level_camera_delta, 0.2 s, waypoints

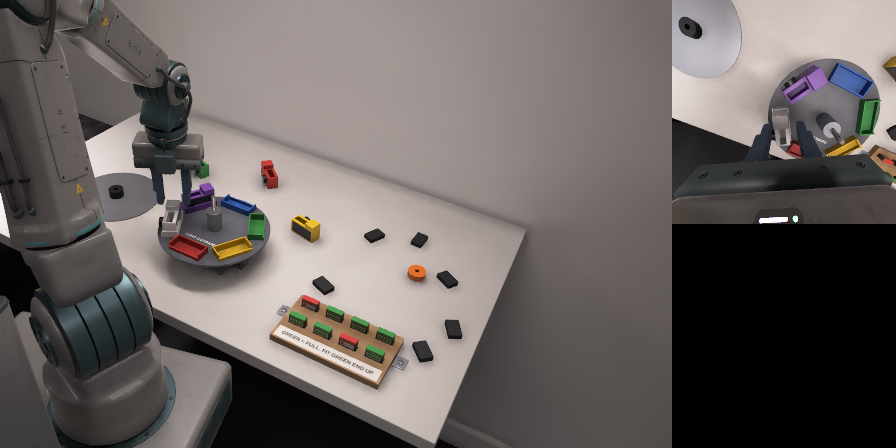R -242 635 879, 0 100 0, 100 0 5, 35. Camera 759, 5 61 79, 100 -8 0

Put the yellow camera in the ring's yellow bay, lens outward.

R528477521500494500500
